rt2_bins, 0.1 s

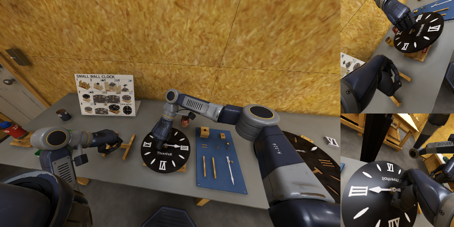R 402 84 129, -4 -2 -100, -90 43 2, 12, tips 18 28 107, 17 67 108, 6 44 74, -10 40 66, -22 39 59. L 331 303 143, 0 0 -100, -82 57 0, 0, tips 17 -39 105, 19 -51 107, 7 -44 68, -10 -41 60, -22 -40 55. Base. Camera 114 14 632, 70 10 -70, 15 -99 0

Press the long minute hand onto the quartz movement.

0 128 115 130 129 128 126 222 128 128 128 128 128 128 128 128 128 128 128 128 128 128 128 128 128 128 128 128 128 254 128 128 128 128 128 128 128 128 128 128 128 128 128 128 128 128 128 128
